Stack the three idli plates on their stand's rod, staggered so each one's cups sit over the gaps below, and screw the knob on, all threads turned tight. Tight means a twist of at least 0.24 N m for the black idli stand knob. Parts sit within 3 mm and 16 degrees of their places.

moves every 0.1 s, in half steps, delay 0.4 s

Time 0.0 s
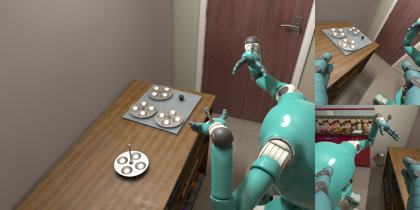C536 R610684566475526407403495525126t500425646i512574647m488574647e652734643 L549691489496539592593468518126t500575645i512426647m488426647e556735400

hold
R500496500 L500496500
R502486499e485494495 L502486499e497490503
R502474499e478484491 L502474499e496478506
R502462499501500502500e480472490 L502462499501500502500e496468506
R502454499e480462490 L502452499e498458505
R501446497e482454492 L502446499e499450503
R501452497e488458491 L500452500e501454502
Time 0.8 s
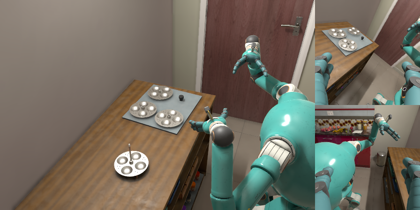C536 R611681566475526407403495525126t500425646i512574647m488574647e650733642 L549689489496539592593468518126t500575645i512426647m488426647e556734401

R502460499e495462491 L500458500e503460501
R502460499e497462491 L501458497501500502500e504462501
R502456499501500502500e497460491 L501458497e504462501
R502456499e497458491 L502458499e506460500
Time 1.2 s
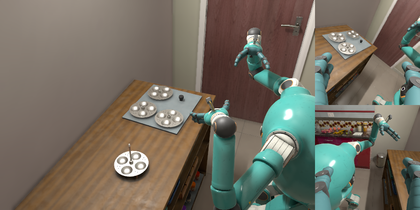C536 R611671566475526407403494525126t500425646i512574647m488574647e646725640 L550678489496538592593468517126t500575645i512426647m488426647e555725402

R499460498e500462489 L502460499e506462500
R499462498e502462487 L502460499e508462499
R502458499e502458487 L502456499e510458499
R502458499e504458486 L502458499501500502500e510460499
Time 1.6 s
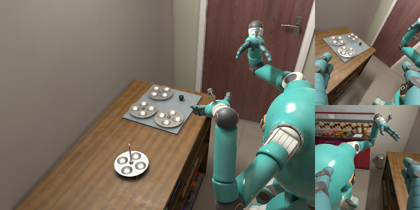C536 R612661565474526407403493525126t500425646i512574647m488574647e645716638 L550668488496538592594469517126t500575645i512426647m488426647e556715402

R502464499e507462485 L500462500e512464498
R500466500e508466482 L500466500e514464497
R500464500e508464480 L500464500e516462497
R496468501e509466478 L498468501499500498500e518464498
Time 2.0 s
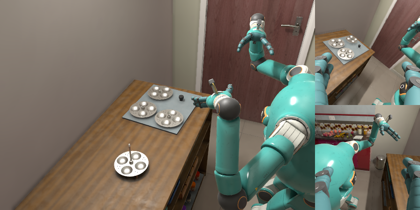C536 R612652565475526407403493525126t500425646i512574647m488574647e645707635 L551659488496538592594469517126t500575645i512426647m488426647e557706402

R494478502e514474474 L494480502e522470496
R491490503501500496500e515486476 L492494503499498496500e522482496
R491502503e506498487 L493504505e512494498
R495506504499500498500 L495506504499500498500
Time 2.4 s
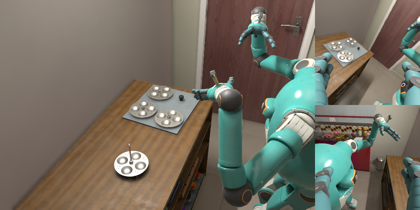C536 R612644565474526407403493525126t500425646i512574647m488574647e646699632 L551651488496538593594470517126t500575645i512426647m488426647e560697402

hold
hold
hold
E500523
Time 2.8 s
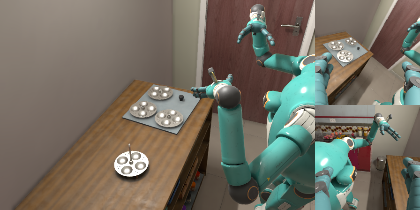C536 R610643566475526407403495524126t500425646i512574647m488574647e649696627 L549650489496539592593467518126t500575645i512426647m488426647e564693401

hold
R500498500
hold
hold
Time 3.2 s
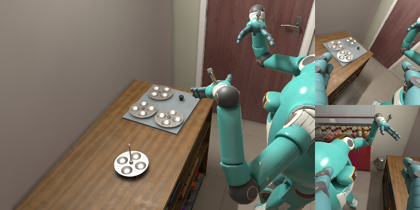C536 R610642566475526407403495524126t500425646i512574647m488574647e649697627 L549650489496539592593467517126t500575645i512426647m488426647e564693401

hold
B501500501
B504502508
B508504520
B514507533
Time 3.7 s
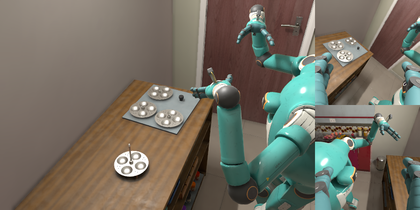C536 R610642566475526407403495524126t500425646i512574647m488574647e649696627 L549650489496539592593467517126t500575645i512426647m488426647e564693401

B519510544
B524513553
B527514561
L498500498 B530516568
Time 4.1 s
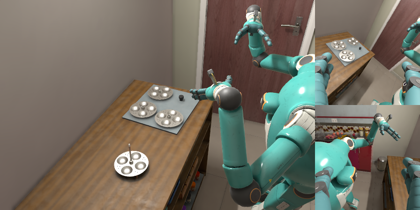C536 R606642564479526406402495521126t500425646i512574647m488574647e643696627 L548650485492539592592468521126t500575645i512426647m488426647e565693398

B531517573
B532518575
B533518575
B532518574
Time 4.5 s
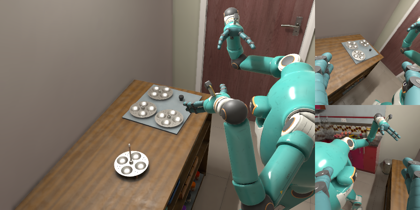C536 R583642554495526404400495503126t500425646i512574647m488574647e612696623 L539650466477538589587467537126t500575645i512426647m488426647e571693385

B530517570
B527515564
B524513556
B520510547
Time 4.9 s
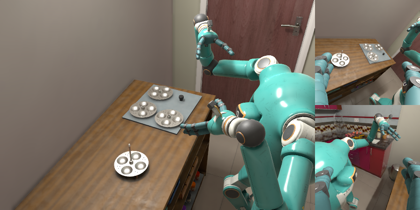C536 R556642534518526405402495480126t500425646i512574647m488574647e570696608 L534650438457538582576467556126t500575645i512426647m488426647e583693367

B516508536
B511505525
B505502513
hold
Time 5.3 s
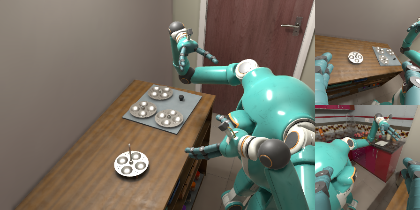C536 R538642513535526410408495462126t500425646i512574647m488574647e536696587 L535650415442538572565467569126t500575645i512426647m488426647e597693354

hold
hold
hold
hold
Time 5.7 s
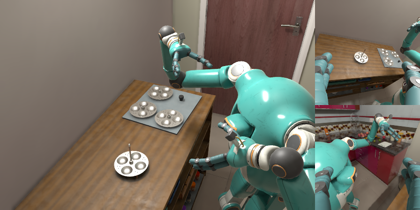C536 R533642506541526413410495456126t500425646i512574647m488574647e523696577 L536650407438538568560467573126t500575645i512426647m488426647e604693350

E491503
E468511
E436523
E403535
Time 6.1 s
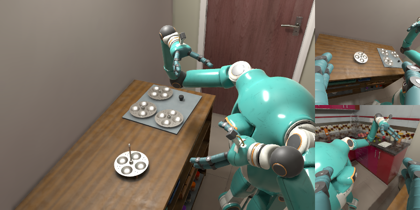C536 R534642506541526413410495457126t500425646i512574647m488574647e524696578 L536650408438538568560467573126t500575645i512426647m488426647e604693350

E377545
E362550
E361550
E373546
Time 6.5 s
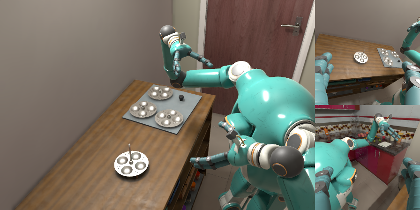C536 R534642506541526413410495457126t500425646i512574647m488574647e524696578 L536650408438538568560467573126t500575645i512426647m488426647e604693350

E398537
E432524
hold
hold
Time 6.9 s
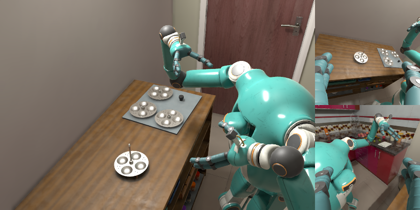C536 R534642506541526413410495457126t500425646i512574647m488574647e524696578 L536650408438538568560467573126t500575645i512426647m488426647e604693350

hold
hold
hold
hold
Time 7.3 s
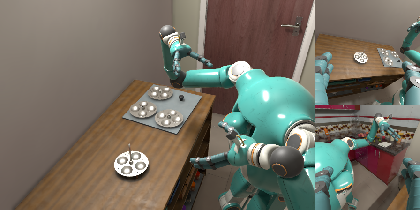C536 R534642506541526413410495457126t500425646i512574647m488574647e524696578 L536650408438538568560467573126t500575645i512426647m488426647e604693350

R498502501t500501500i500499500m500499500 L498502501
R493510514503506497500t500509500i500491500m500491500 L489516515500502503500
R488520526508514494500t500512500i500488500m500488500 L479536531498502504500
R480530538512522490500t500511500i500489500m500489500 L469552547496502508500
R475536548512526487500t500508499i500490499m500490499 L461562556496504511500
R471540553514528486500t500507500i500489500m500489500 L458570562496506511500
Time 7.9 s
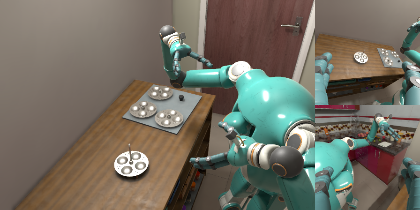C536 R533643507540526412410495457126t500426646i512573647m488573647e524696578 L536650408438538568560468573126t500575645i512426647m488426647e604693350

R470542554517528486500t500506500i500489500m500489500 L455574564496504511500
R471542553517530486500t500506500i500488500m500488500 L455572564496504511500
R470542554517530486500t500507500i500489500m500489500 L455572564498504510500
R471542556517530486500t500508500i500489500m500489500 L455574564496504511500
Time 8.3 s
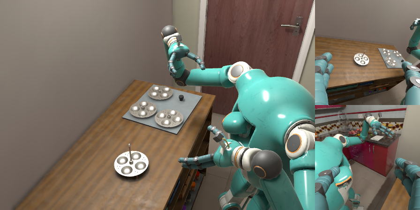C536 R528650516527531409404506473102t500439646i512558647m488558647e530699587 L528662419437536569564473572126t500575645i512426647m488426647e601701353

R470544554517530486500t500508500i500488500m500488500 L454574563496504511500
R471544553517530486500t500508500i500488500m500488500 L452574564496504511500
R470542554517530486500t500509500i500489500m500489500 L452574564496504511500
R469542553515530487500t500509500i500495500m500495500e545496535 L454572563496504511500e478552555
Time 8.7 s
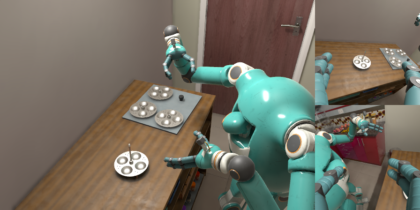C536 R522659528511541409402519497081t500447646i512545647m488545647e540701598 L517679433437533570568480570126t500575645i512426647m488426647e596712359

R469544553515530487500t500509500i500496500m500496500e555484543 L455574564496504511500
R471544553516530484500t500511500e551482538 L455574564496504511500
R471542553517530486500t500507499i500492499m500492499 L455570561498504510500
R470542551517530486500t500503500i500499500m500499500 L459560553496502508500
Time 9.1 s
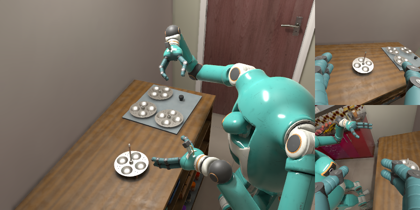C536 R515669540495551414407528522058t500457646i512532647m488532647e550702606 L506695448437530572572489568126t500575645i512426647m488426647e591723368

R470542551517530486500t500505499i500497499m500497499 L465552542497502505500
R469542553517530486500t500502500i500503500m500503500 L476538531498502504500
R469542553517530486500 L486524520498500504500
R470542551517532486500 L492510509
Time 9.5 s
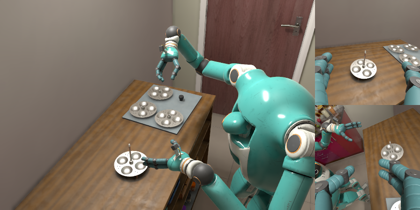C536 R508679552483563424418534546043t500467645i512527647m488527647e560699614 L496711462437527573575496566126t500575645i512426647m488426647e587733380

R470542551517532486500
R470542551517530486500
R469544553517530486500
R469544553517530486500
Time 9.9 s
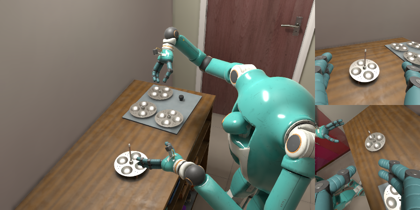C536 R501688564475574437435535568042t500469645i512529646m488529646e566697617 L491719468437526573576500565126t500575645i512426647m488426647e585736387

R470544551515530487500
R467542551515530487500
R467542551517530486500
R469542553517530486500
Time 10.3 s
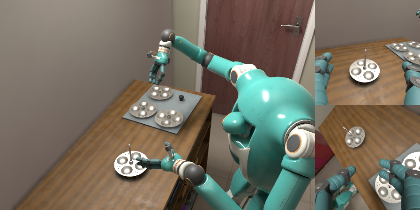C536 R494698576471584454457532585043t500469645i512529646m488529646e568693619 L491719468437526573576500565126t500575645i512426647m488426647e585736387

R469542553517532486500
R467542551517530486500
R467542551517530486500e473490489
R469542550517530486500e466498484
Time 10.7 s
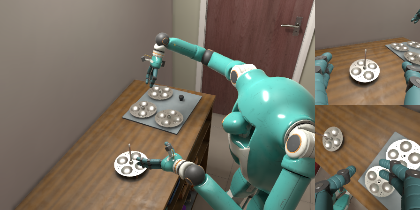C536 R487708587472591471481524595043t500469645i512529646m488529646e568689620 L491719468437526573576500565126t500575645i512426647m488426647e585736387

R470542549515528487500
R474536543515526490500
R477530535514522491500
R484520524508514494500
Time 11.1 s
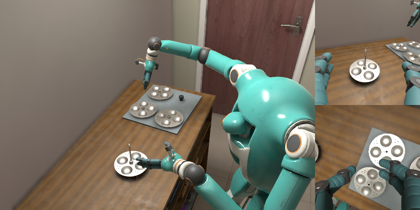C536 R480717599478597489506513599043t500469645i512529646m488529646e563685619 L491719468437526573576500565126t500575645i512426647m488426647e585736387

R490514516505508496500
R495506510503504497500
hold
hold
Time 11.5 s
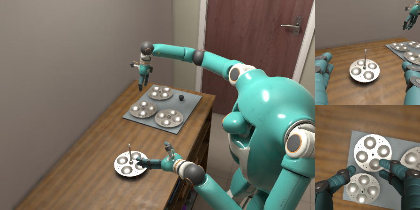C536 R475725608485599502524502597043t500469645i512529646m488529646e556685615 L491719468437526573576500565126t500575645i512426647m488426647e585736387

hold
R500522500
R501546502
R501564504
R501574504
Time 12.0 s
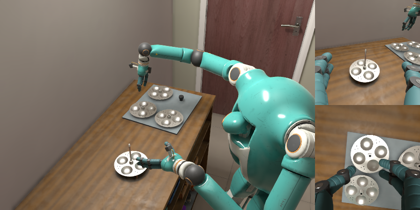C536 R474726610487599504526500596043t500469645i512529646m488529646e553685614 L491719468437526573576500565126t500575645i512426647m488426647e585736387

R501580502
R500574503e508538494
R501564504e505534493
R501550502e506526495
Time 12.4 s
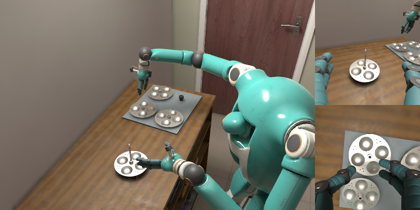C536 R474735611487599504526500596043t500469645i512529646m488529646e555689614 L491719468437526573576500565126t500575645i512426647m488426647e585736387

R501534502
R500522500
hold
R500502500
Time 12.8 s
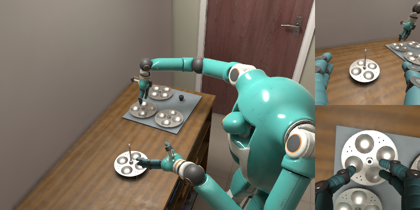C536 R474751611487599503527500596043t500469645i512529646m488529646e556696613 L491719468437526573576500565126t500575645i512426647m488426647e585736387

hold
hold
hold
R500508500t500504500i500496500m500496500
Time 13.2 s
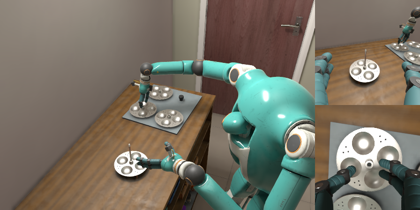C536 R474756611487599503527500596043t500469645i512529646m488529646e556699612 L491719468437526573576500565126t500575645i512426647m488426647e585736387

R498518501t500505500i500495500m500495500
R498522501
R498520501t500505500i500495500m500495500
R500516500t500505500i500495500m500495500
R500514500
R500510500t500505500i500495500m500495500
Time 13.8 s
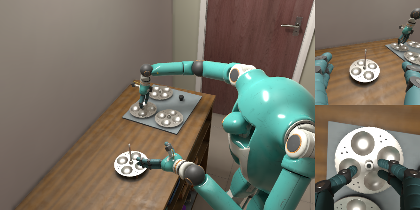C536 R474759612487599503527500596036t500473645i512526646m488526646e556700612 L491719468437526573576500565126t500575645i512426647m488426647e585736387

R500508500t500504500i500495500m500495500
Rt500504500
Rt500504500i500495500m500495500
Rt500504500i500495500m500495500
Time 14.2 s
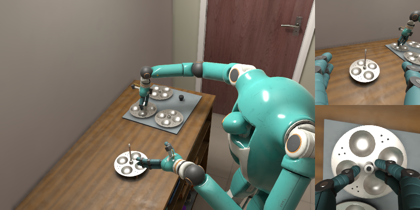C536 R474762612487599503527500596026t500478645i512521646m488521646e556701611 L491719468437526573576500565126t500575645i512426647m488426647e585736387

Rt500504500i500495500m500495500
Rt500504500i500495500m500495500
Rt500502499i500499499m500499499
Rt500506497i500496498m500496498
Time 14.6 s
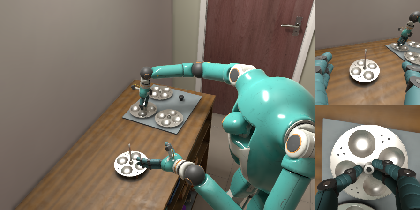C536 R474763612487599503527500596016t500483645i512516646m488516647e556702611 L491719468437526573576500565126t500575645i512426647m488426647e585736387

Rt500511495i500492496m500493496
Rt500512495i500490497m500491497
Ri500491496
R500494500
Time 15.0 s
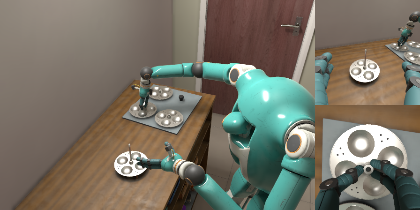C536 R474763612487599503527500596012t500485646i512514647m488513647e556702611 L491719468437526573576500565126t500575645i512426647m488426647e585736387

R500488500
R500478500i500491497
R500470500
R500464500
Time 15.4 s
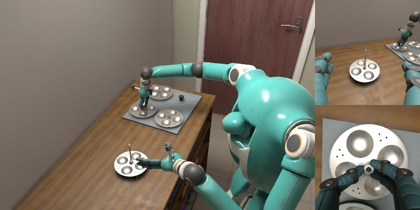C536 R474763612487599503527500596009t500486645i512512646m488512646e556702611 L491719468437526573576500565126t500575645i512426647m488426647e585736387

R500462500
R500464500
R500472500
R502486499
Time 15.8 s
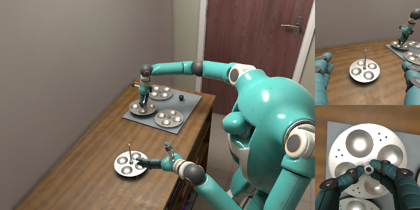C536 R474758612487599503527500596009t500486645i512513646m488512646e556699612 L491719468437526573576500565126t500575645i512426647m488426647e585736387

hold
hold
hold
hold
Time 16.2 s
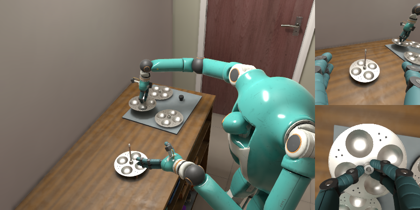C536 R474751612487599503527500596009t500486645i512513646m488512646e556696613 L491719468437526573576500565126t500575645i512426647m488426647e585736387

hold
R500498503
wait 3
R495492478501498502500
R488484455501496502500
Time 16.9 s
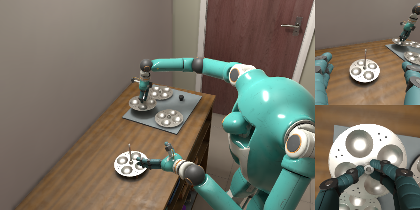C536 R474751612487599503527500596009t500486645i512513646m488512646e556696613 L491719468437526573576500565126t500575645i512426647m488426647e585736387

R483474433502494499500e473506481
R479468419500492497500
R476466410500492500500
R477466404500492500500
R480464402502490499500
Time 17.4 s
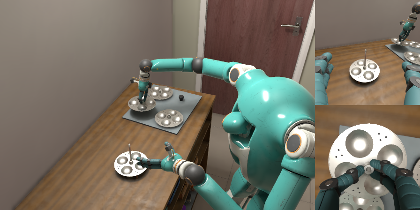C536 R473749607486599504525500597009t500486645i512513646m488512646e555695612 L491719468437526573576500565126t500575645i512426647m488426647e585736387

R480464402502490499500
R483466402500492500500
R484466401499492498500
R486464402499490498500e454480458
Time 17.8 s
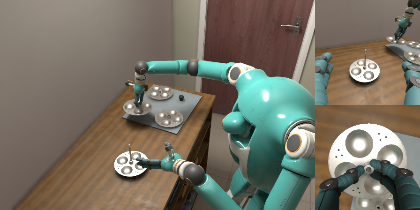C536 R468742588487599504519499598009t500486645i512513646m488512646e546696606 L491719468437526573576500565126t500575645i512426647m488426647e585736387

R488464403500490500500e456464461
R491464403500492500500e457468455
R493464401500492500500e457466450
R494474400502490499500e459464448
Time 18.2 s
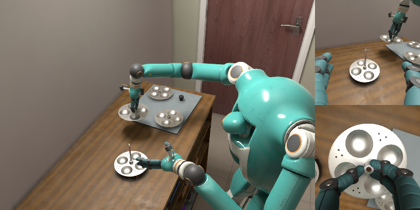C536 R464735567487599503512498599009t500486645i512513646m488512646e536695596 L491719468437526573576500565126t500575645i512426647m488426647e585736387

R496474399500490500500e464466444
R499484399500492500500e466482437
R500490398500492500500e468494431
R504500400502490499500
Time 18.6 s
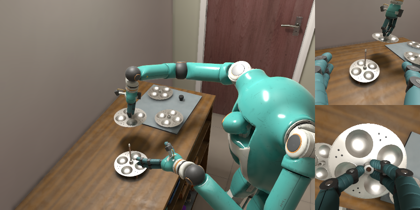C536 R462727545488599503505498600009t500486645i512513646m488512646e526688586 L491719468437526573576500565126t500575645i512426647m488426647e585736387

R504502402500490500500 L500498500
R503504414500492500500
R502506431500494500500
R501502452500494500500
